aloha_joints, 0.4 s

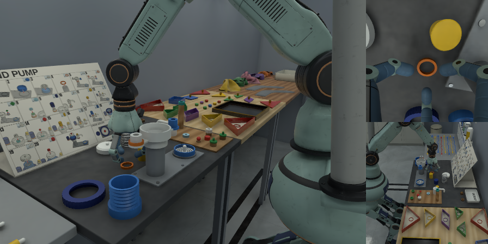R joints -23 33 104 -7 34 -134, 425 196 30, 0 0 -100, -96 29 0, 44, tips 0 -30 133, 26 15 132, -26 15 133. Torso joints 213. Base. Camera -79 701 376, 50 -81 -31, -84 -54 4
[-0.406, 0.576, 1.818, -0.125, 0.593, -2.343, 0.31, 0.000, -0.030, 0.133, 0.026, 0.015, 0.132, -0.026, 0.015, 0.133, 0.213, 0.000, 0.000, 0.000]

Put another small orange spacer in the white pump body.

[-0.405, 0.590, 1.818, -0.128, 0.577, -2.339, 0.31, 0.000, -0.030, 0.132, 0.026, 0.015, 0.132, -0.027, 0.014, 0.133, 0.213, 0.000, 0.000, 0.000]
